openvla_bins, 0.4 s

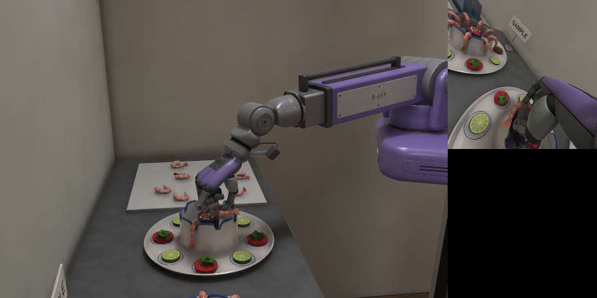R -15 146 918, 2 95 31, -86 17 -47, 0, tips 18 36 104, 18 63 105, 7 33 78, -8 30 70, -17 31 62. Base. Camera 532, -1 -95 -31

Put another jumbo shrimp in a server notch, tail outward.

128 142 133 128 112 123 0 128 128 128 128 128 128 128 128 128 128 128 128 128 128 128 128 128 128
